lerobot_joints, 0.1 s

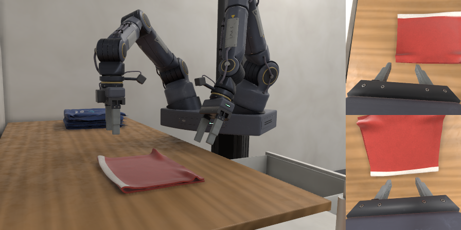R joints -14 63 2 56 -23 67 -122, 617 -64 942, 0 0 -100, 54 84 0, 66. L joints -32 43 -41 121 -86 -17 52, 480 167 914, 42 -18 -89, -58 -80 -11, 66. Torso joints 569. Base. Camera 1254 544 1086, -84 -53 -12, -53 85 1
{"right_j1.pos": -13.6, "right_j2.pos": 63.4, "right_j3.pos": 2.3, "right_j4.pos": 56.3, "right_j5.pos": -23.4, "right_j6.pos": 67.5, "right_j7.pos": -122.1, "right_grip.pos": 60, "left_j1.pos": -31.9, "left_j2.pos": 42.5, "left_j3.pos": -41.3, "left_j4.pos": 120.5, "left_j5.pos": -85.6, "left_j6.pos": -16.9, "left_j7.pos": 52.3, "left_grip.pos": 60, "t1.pos": 568.8, "forward.pos": 0.0, "left.pos": 0.0, "turn_left.pos": 0.0}

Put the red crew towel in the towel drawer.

{"right_j1.pos": -13.6, "right_j2.pos": 63.5, "right_j3.pos": 2.3, "right_j4.pos": 56.3, "right_j5.pos": -23.4, "right_j6.pos": 67.4, "right_j7.pos": -122.1, "right_grip.pos": 60, "left_j1.pos": -31.9, "left_j2.pos": 42.2, "left_j3.pos": -31.5, "left_j4.pos": 117.4, "left_j5.pos": -67.4, "left_j6.pos": -0.8, "left_j7.pos": 54.6, "left_grip.pos": 60, "t1.pos": 569.3, "forward.pos": 0.0, "left.pos": 0.0, "turn_left.pos": 0.0}
